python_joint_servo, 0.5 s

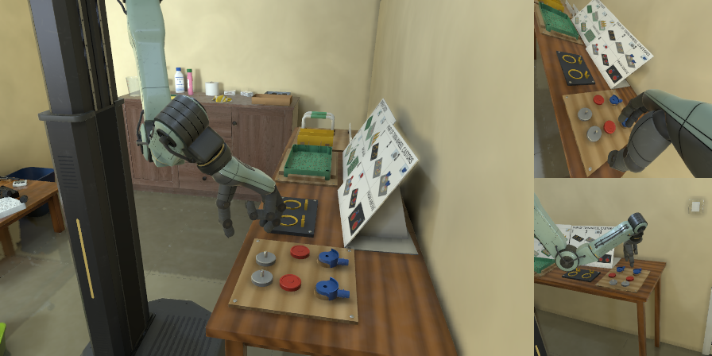R joints 62 18 99 41 -112 -74, 407 -348 979, 0 0 -100, 87 49 0, 59, tips 19 17 149, 31 95 150, 8 96 150, -14 48 80. Torso joints 745. Base. Camera 515 -1022 1363, -10 92 -38, 99 11 1
arm.servo_j([1.076, 0.317, 1.733, 0.707, -1.960, -1.284])
arm.gripper.move(0.059)
arm.move_thumb(0.019, 0.017, 0.149)
arm.move_index(0.031, 0.095, 0.150)
arm.move_middle(0.008, 0.096, 0.150)
arm.move_ring(-0.014, 0.048, 0.080)
torso.move(0.745)
base.move(0.000, 0.000, 0.000)

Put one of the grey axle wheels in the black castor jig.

arm.servo_j([0.930, 0.159, 1.742, 0.682, -1.864, -1.404])
arm.move_thumb(0.020, 0.017, 0.149)
arm.move_middle(0.009, 0.096, 0.150)
arm.move_ring(-0.014, 0.048, 0.079)
